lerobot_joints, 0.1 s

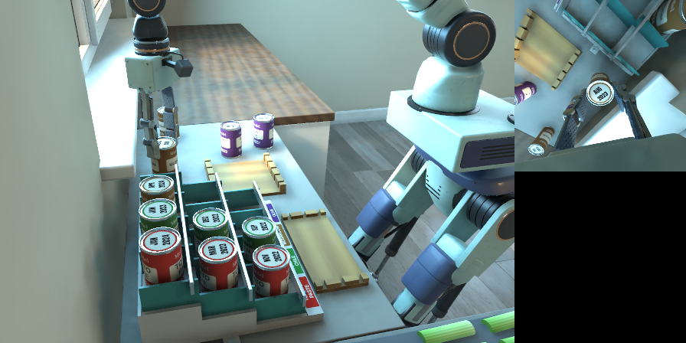R joints 7 46 6 72 -5 61 -145, 638 -39 923, 0 0 -100, 59 81 0, 52. Torso joints 341. Base. Camera 635 792 1299, -20 -85 -48, -97 23 0
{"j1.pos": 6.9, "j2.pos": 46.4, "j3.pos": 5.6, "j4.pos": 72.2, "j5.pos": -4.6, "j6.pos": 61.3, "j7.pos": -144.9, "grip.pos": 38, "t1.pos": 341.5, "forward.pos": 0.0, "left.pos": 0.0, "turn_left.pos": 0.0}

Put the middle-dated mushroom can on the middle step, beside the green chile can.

{"j1.pos": 5.0, "j2.pos": 43.9, "j3.pos": 2.9, "j4.pos": 69.9, "j5.pos": -2.1, "j6.pos": 66.5, "j7.pos": -139.5, "grip.pos": 29, "t1.pos": 343.1, "forward.pos": 0.0, "left.pos": -0.1, "turn_left.pos": 0.0}
